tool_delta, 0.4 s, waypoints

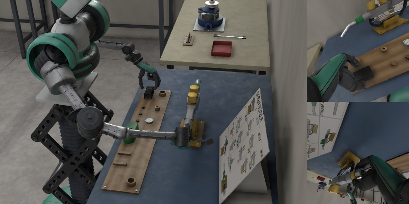R 105 1037 1442, 16 1 99, -13 99 1, 28, tips 14 27 124, 24 69 125, 6 71 125, -10 40 60, -21 40 55. L -58 1113 1939, -2 97 -23, -99 1 15, 52, tips 15 -13 124, 24 -80 125, 6 -80 125, -10 -40 66, -22 -40 59. Base. Camera 1969, -2 53 85, 100 3 0

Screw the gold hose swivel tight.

R500500499502499544486t503523492i499489497m500488495r500501497l500501498 L501500500500500500501t501501500i500500500m500500500r500500500l500500500
